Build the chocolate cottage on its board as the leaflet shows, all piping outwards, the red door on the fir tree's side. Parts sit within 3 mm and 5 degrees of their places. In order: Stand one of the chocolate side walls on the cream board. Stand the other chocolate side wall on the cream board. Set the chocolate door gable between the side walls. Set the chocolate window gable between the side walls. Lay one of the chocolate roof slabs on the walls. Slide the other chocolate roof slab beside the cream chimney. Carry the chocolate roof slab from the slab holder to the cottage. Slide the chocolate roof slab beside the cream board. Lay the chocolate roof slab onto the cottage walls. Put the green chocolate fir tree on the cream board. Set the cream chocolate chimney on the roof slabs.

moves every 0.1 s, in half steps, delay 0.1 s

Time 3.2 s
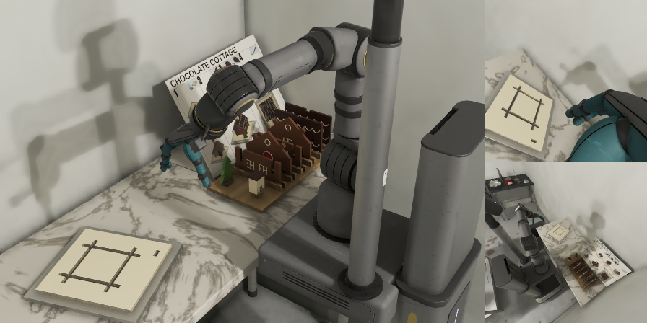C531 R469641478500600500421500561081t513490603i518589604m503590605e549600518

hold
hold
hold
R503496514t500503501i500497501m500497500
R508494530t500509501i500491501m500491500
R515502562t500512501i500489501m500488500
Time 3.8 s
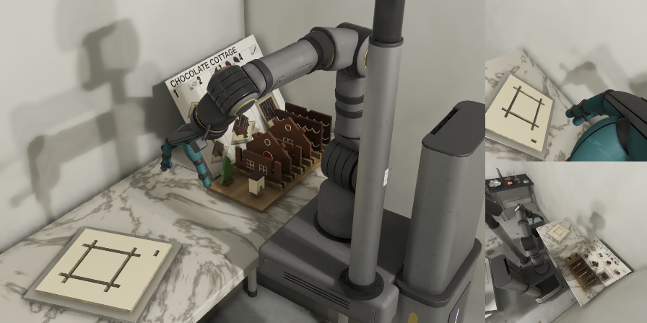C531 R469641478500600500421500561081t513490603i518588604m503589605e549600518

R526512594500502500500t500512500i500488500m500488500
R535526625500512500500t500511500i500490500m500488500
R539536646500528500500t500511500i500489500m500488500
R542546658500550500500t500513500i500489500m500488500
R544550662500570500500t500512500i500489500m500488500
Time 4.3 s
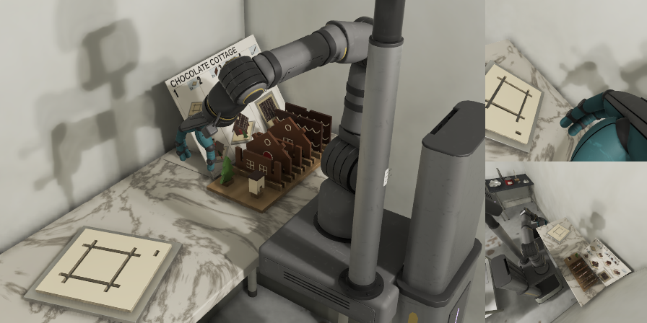C531 R474644495500600500424500565050t513508605i518570606m503570605e560601526

R544554662501584499500t500510500i500488500m500488500e537510516
R545556663501590499500t500509500i500494500m500495500e524506507
R544558662501592499500t500503500i500495500m500496500
R545560663501594499500m500499500
R545560663501594499500t500504499i500494499m500497499
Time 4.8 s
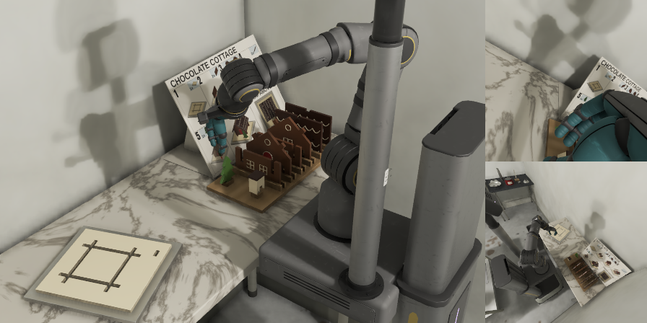C531 R483654526500600500466500594022t513522605i518557606m503557605e568603530

R544562662501594499500t500502500i500499500m500499500
R544564662501594499500
R544564662501592499500i500502500
R544566659503588500500
R544566659503578500500
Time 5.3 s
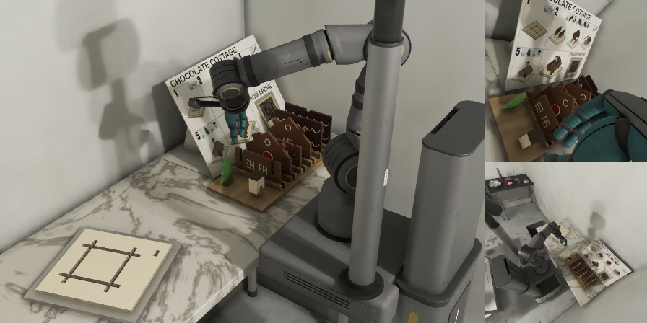C531 R492667557500600499528501596018t513524605i518554606m503555605e563601526

R542570658503558500500
R542570658503536500500
R539570644
R536566627
R526558591
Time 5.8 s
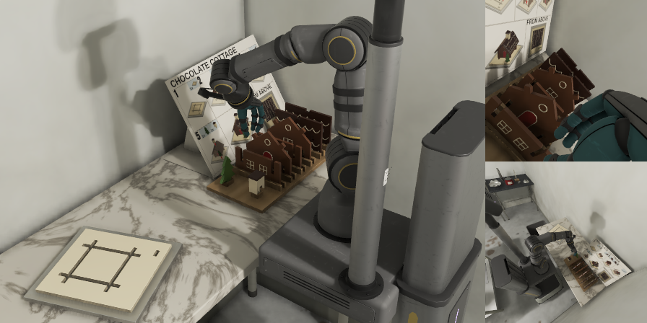C531 R501680587500600499562501579019t513524605i518555605m503555605e546601526

R515546559
R506530531
hold
hold
hold
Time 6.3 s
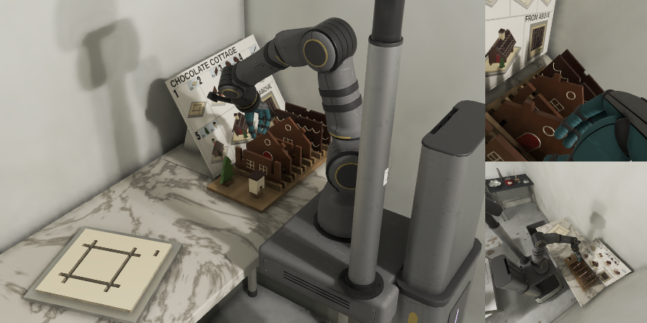C531 R504689599500600500562500578019t513524605i518555605m503555605e538602529

hold
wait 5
R499508501
R497518500
R497538497
R497554497499500501500e460512501
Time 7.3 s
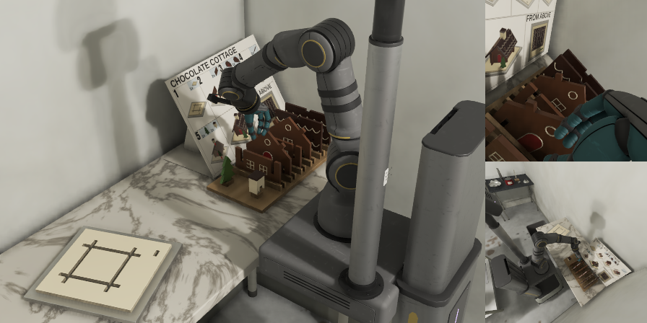C531 R504691599500600500562500578019t513524605i518555605m503555605e537602529

R499568499
R500572500
R500568500
R501560501
R501548501500500500500
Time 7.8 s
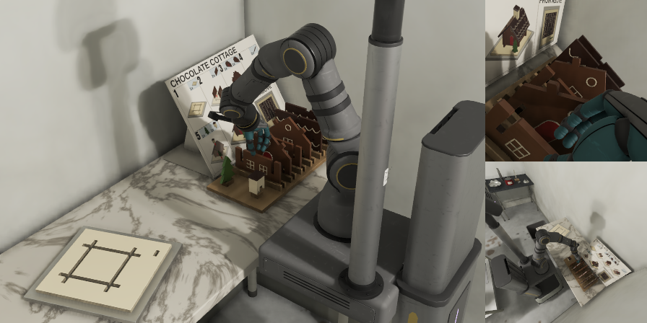C531 R504703598500600500562500578019t513524605i518555605m503555605e528605530

R501534501
R500520500
hold
hold
hold
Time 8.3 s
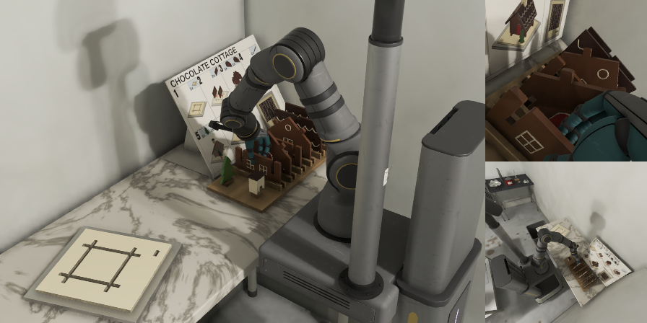C531 R504709598500600500562500578019t513524605i518555605m503555605e523608531

hold
Rt501508500i500493500m500493500
R500500503
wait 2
Rt500503499
Rt499505498i500498499m500498499
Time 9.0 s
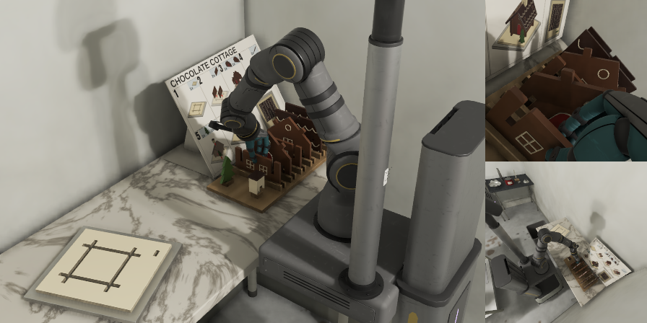C531 R504709598500600500562500578006t514530605i518549606m503549606e523608531

Rt499506498i500497499m500497499
Rt499506498i500496499m500496498
Rt499507498i500495499m500495498
hold
hold
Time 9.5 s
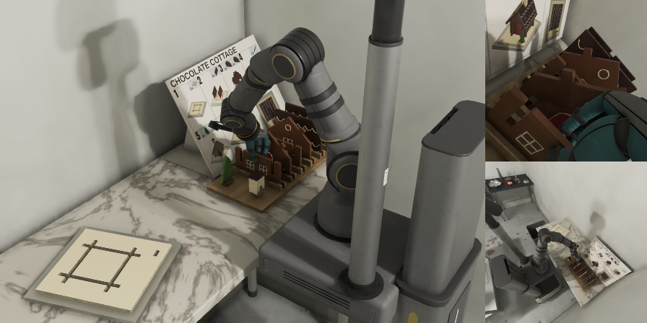C531 R504709598500600500562500578004t513531605i518548606m503548605e523608531

hold
R500486500
R500472500
R500448500
R497428500500496500500
R482406499500486500500
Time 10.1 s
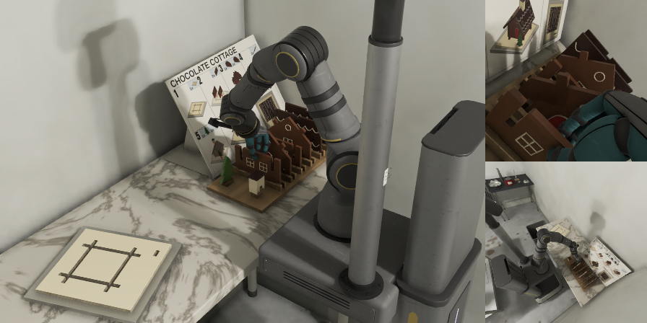C531 R503706598500600500562500579004t512531605i518547606m503548605e525606530

R462394494500470500500
R439398486500446500500
R422414477500428500500
R412436473500416500500
R406452468500410500500
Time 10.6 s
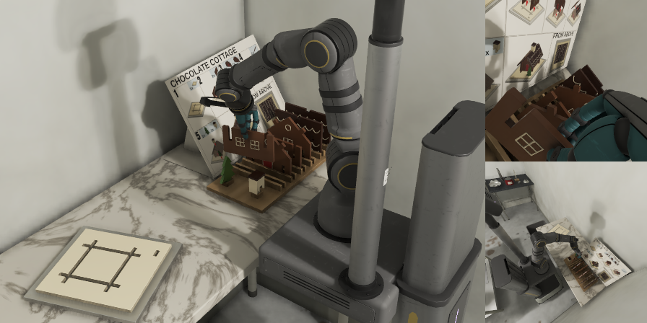C531 R496688596500600500542500591004t512531605i518547606m503548605e539602527

R406466465500408500500
R406476459500406500500
R406484456500406500500
R406490454500406500500
R409494454499410501500
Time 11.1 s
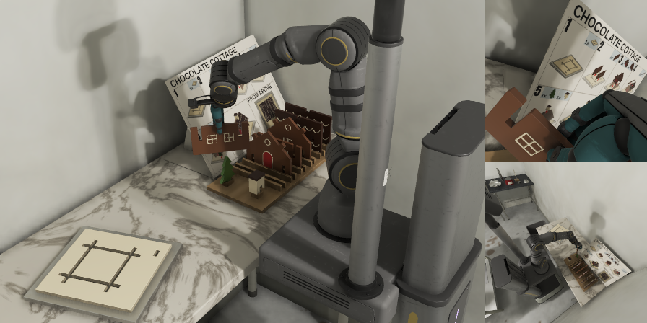C531 R477681589501600500482501598004t512531605i518547606m503548605e545601526

R413498452499412501500
R421502455500418503500
R427504457500424503500
R434506459500430503500
R437506459499434501500
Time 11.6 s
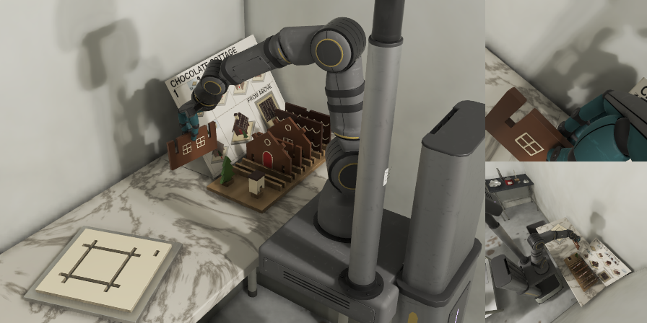C531 R461680580501600500430501572004t512531605i518547606m503548605e542601526

R438508457499434501500
R438510454499432501500
R435514449499426501500
R432516443499420501500
R431520436499414501500
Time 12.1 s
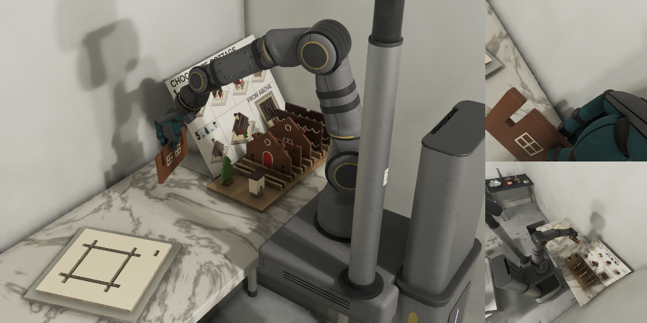C531 R448682571501600500406501533004t512531605i518547606m503548605e535603528

R429522432499410501500
R431524428497408503500
R432526426497406503500
R435528423497406503500
R438530421499406501500
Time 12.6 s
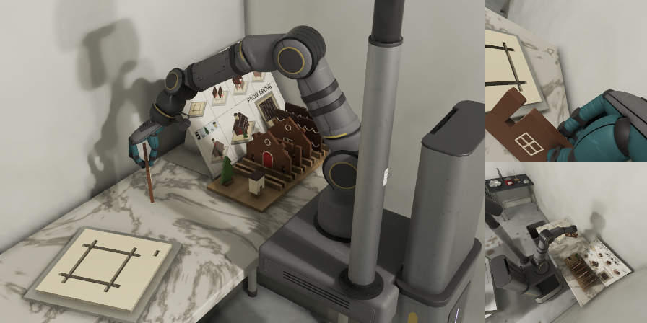C531 R435686558501600501403501474004t512531605i518547606m503548605e523609535

R442532419499406501500e417568523
R446534418499408501500
R449538412499410501500
R452542406499414501500
R454548403500428500500
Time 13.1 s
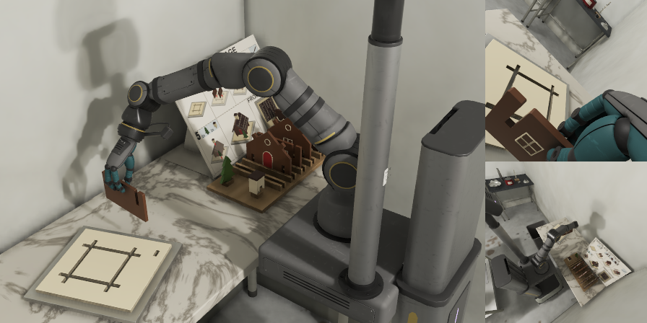C531 R423693542500600500437500422004t512531605i518547606m503548605e507622540

R462550407500446500500
R473546427500468500500
R485538452
R495524476499494501500
R500512492
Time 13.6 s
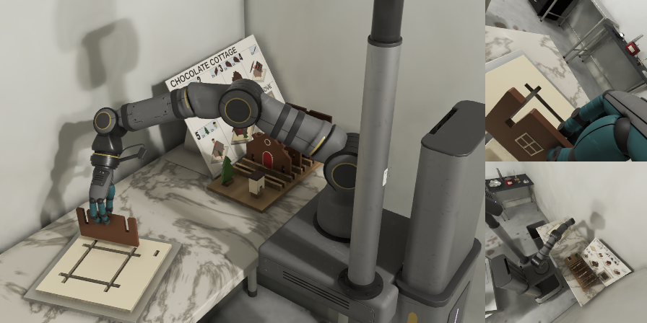C531 R415702526500600500469500405004t512531605i518547606m503548605e495637538

hold
hold
hold
hold
hold
hold
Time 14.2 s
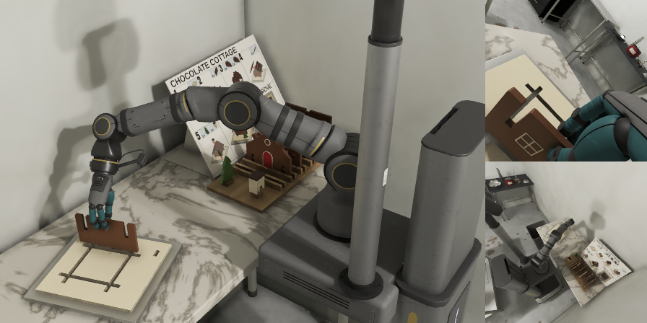C531 R415704524500600500470500405004t512531605i518547606m503548605e495638537

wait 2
R504500501499500499500
R506504500499500496500
R506510500
R503512500
R501514501499500499500
R501516501
R501516501
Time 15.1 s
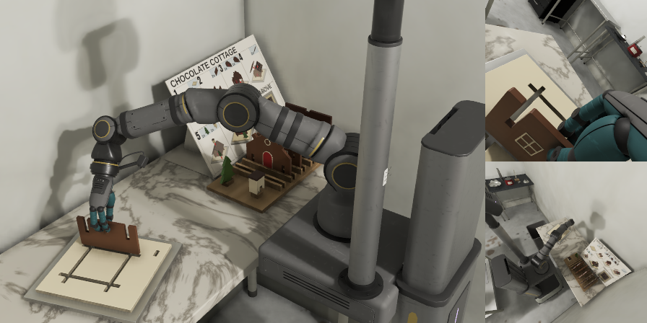C531 R416706524502600499470500405004t512531605i518547606m503548605e494639538

R501516501
hold
R501506501
hold
hold
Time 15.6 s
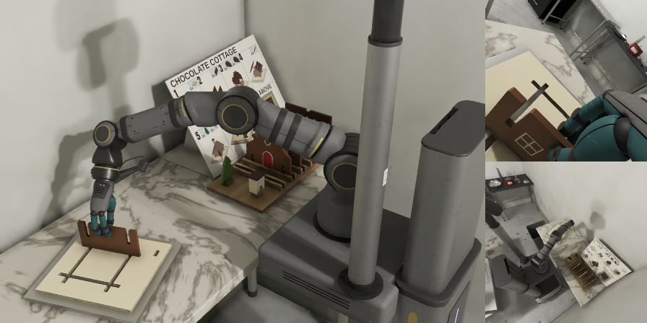C531 R415709524502600499470499405004t512531605i518547606m503548605e494641538

hold
Rt499501500i499500500m501500500
Ri499500500m501500500
Rt500500499i500501500m500501500
Rt500499500i501501500
Rt500498500i501502500m499502500
Rt500498500i500502500m500503500
Rt500496500i500505500m500505500
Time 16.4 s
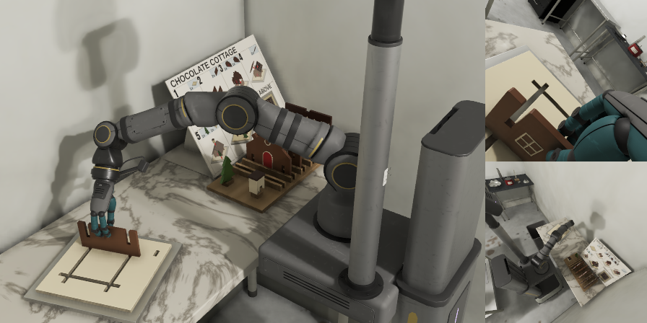C531 R416709524502600499470499405009t512528605i518550606m503550606e494641538

hold
Rm500502500
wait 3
R501496501
R501486501i499499500
R501474501
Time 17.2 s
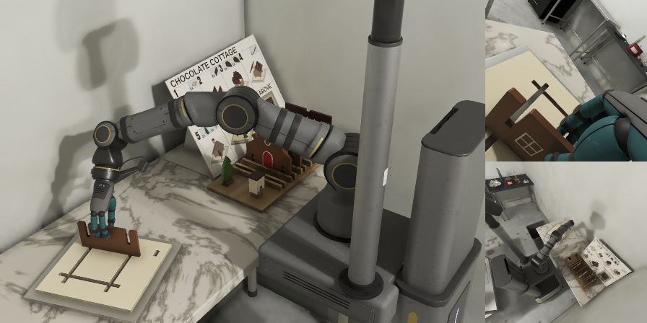C531 R416709524502600499470499405016t512525605i518554606m503554606e494641538

R506454506
R514438514
R540432536
R566436561
R592444586
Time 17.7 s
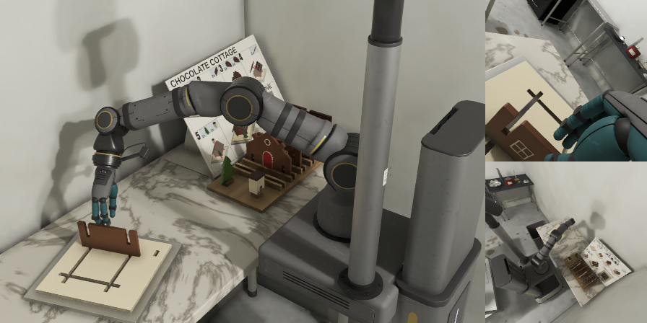C531 R418699527502600499470499405016t512525605i517553606m503554606e496636538

R609452603
R619460610e578426525
R624468614500502497500e577436518
R625474615501506499500
R625476615500510500500
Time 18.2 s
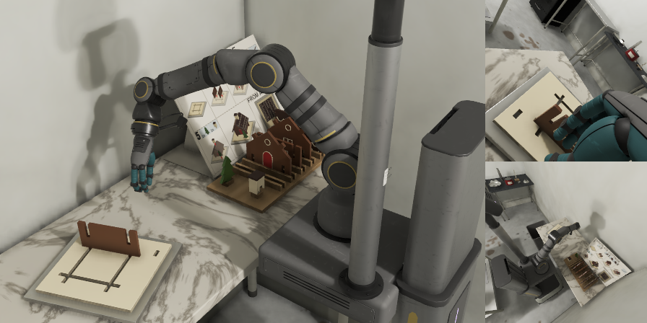C531 R440691546501600499469499405016t512525605i517553606m503554606e511620544

R625478615500514500500
R627482617500516500500
R627484617500518500500
R627486617501518499500
R625486615501518499500
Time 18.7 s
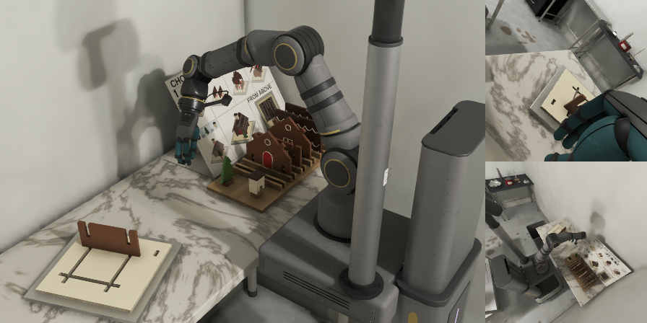C531 R464687568500600499460499409016t512525605i517553606m503554606e525612546

R625488615501518499500
R625492615500518500500
R625492615500518500500
R625496615500518500500
R624498614500518500500
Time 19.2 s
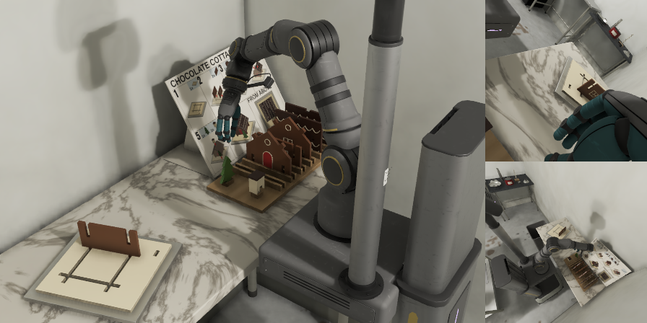C531 R489685590500600499449499414016t512525605i517553606m503554606e533610550

R624500614500518500500
R622502612501516499500
R612508603501514499500
R596514587e514540555
R569520564
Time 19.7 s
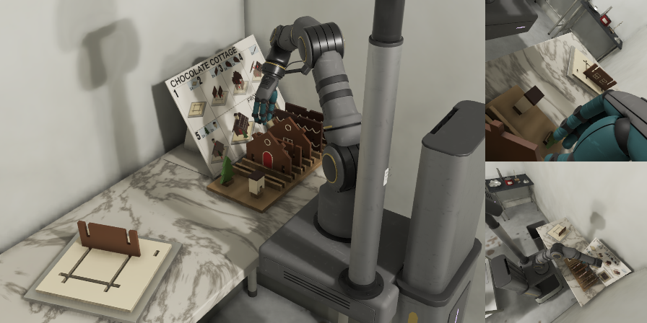C531 R512686612500600499439499420016t512525605i517553606m503554606e539615561

R542522540
R520518519
hold
hold
hold
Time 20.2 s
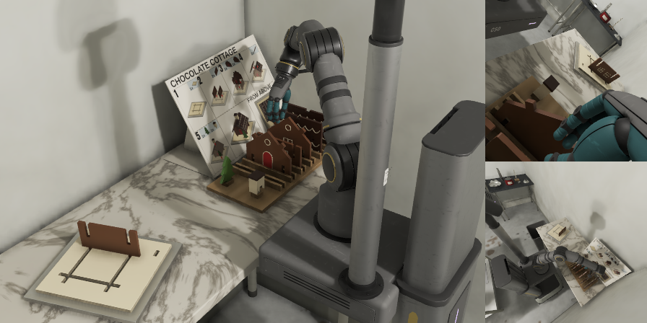C531 R520689618500600499438500421016t512525605i517553606m503554606e540620567

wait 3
R497500500
hold
hold
R497508497500502500500
R497520497
R497538497
R499554499
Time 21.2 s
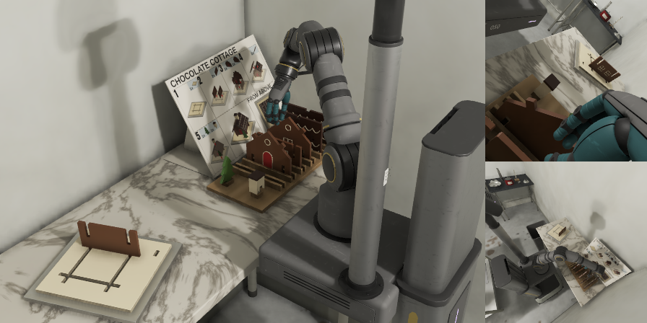C531 R519691618500600500438500422016t512525605i517553606m503554606e540620567

R500568500
R501574499
R500570500
R500560500
R500546500
